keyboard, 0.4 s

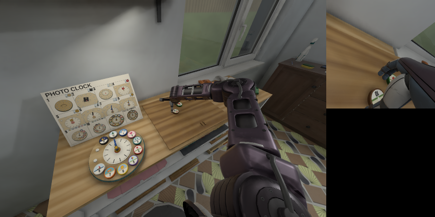R 58 492 553, 0 100 -1, 4 1 100, 63, tips 13 1 105, 20 77 105, 6 77 106, -9 34 55, -18 33 50. Base. Camera 554, 0 67 74, 100 0 0

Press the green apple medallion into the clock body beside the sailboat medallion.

> d53 f8 w68 e6 x1
